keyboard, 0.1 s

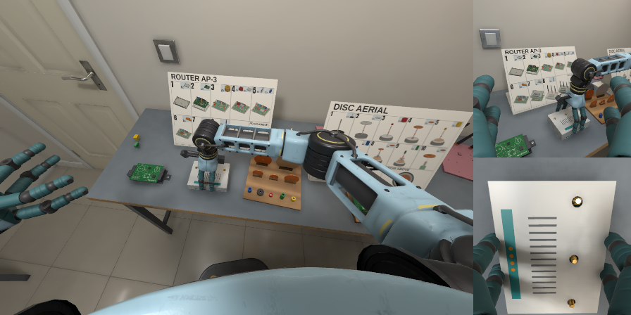R -104 571 331, -10 99 1, 9 -1 100, 102, tips 19 -58 132, 19 59 132, -19 59 132, -19 -59 132. L -340 277 169, 60 7 80, 80 -7 -59, 112, tips 19 66 131, 19 -66 131, -19 -66 131, -19 66 131. Base. Camera 1458, 0 81 58, 100 0 0

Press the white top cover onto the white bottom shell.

R> s1 x15
